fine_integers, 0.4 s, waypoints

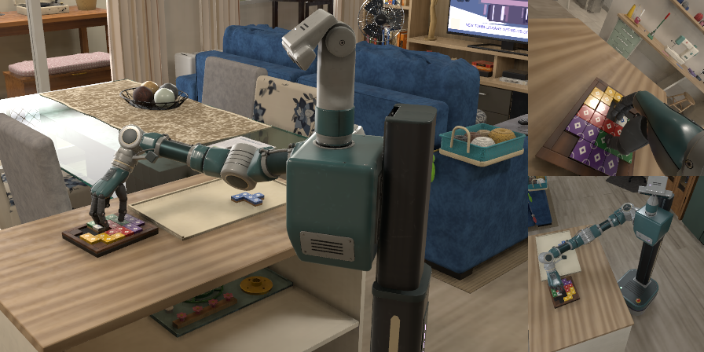R 697 -198 41, -5 4 -100, 42 91 1, 35, tips 15 22 124, 24 72 126, 6 72 125, -10 40 66, -21 38 59. Base. Camera -241 1220 788, 32 -88 -35, -94 -34 0
69676,-19758,4128,-6647,-30092,-396,3486,1490,2179,12445,2357,7166,12553,642,7164,12534,-967,4024,6574,-2137,3819,5867,0,0,0

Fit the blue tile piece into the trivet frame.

67787,-21864,6522,-5254,-30408,-296,6737,1483,276,12447,2359,9105,12559,644,9056,12539,-971,4039,6598,-2117,3829,5904,1,1,7
